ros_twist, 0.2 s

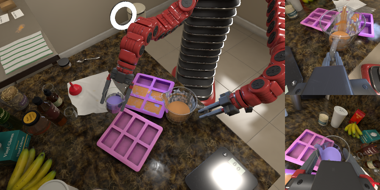R 789 -434 168, 72 -28 -63, -15 -96 25, 72. L 738 -75 74, 12 -70 -71, -99 -16 -1, 16. Camera 1087 -218 743, -52 -16 -84, -17 98 -8

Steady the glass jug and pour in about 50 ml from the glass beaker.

right_twist: {linear: {x: -0.039, y: 0.176, z: 0.058}, angular: {x: -0.48, y: 0.07, z: 0.46}}
right_gripper: {position: 0.062}
left_twist: {linear: {x: 0.000, y: 0.000, z: 0.000}, angular: {x: 0.00, y: 0.00, z: 0.00}}
left_gripper: {position: 0.000}
